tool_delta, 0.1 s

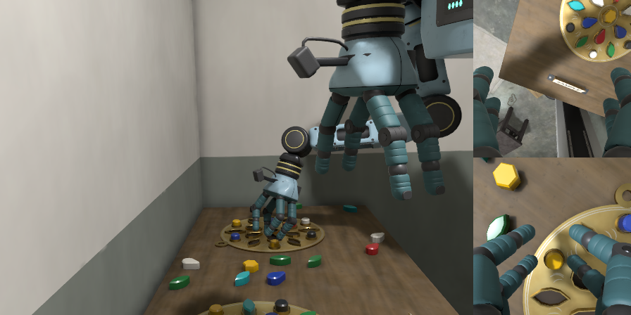R 63 321 929, -36 91 -23, -54 0 84, 32, tips 19 -24 131, 19 24 131, -19 24 131, -19 -24 131. L 138 85 421, 0 100 0, -33 0 94, 112, tips 19 66 131, 19 -66 131, -19 -66 131, -19 66 131. Base. Camera 374, -1 15 99, 100 4 0

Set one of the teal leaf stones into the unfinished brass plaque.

R539480494501500497498t500501500i500499500m500499500r500501500 L500500500 B500500500
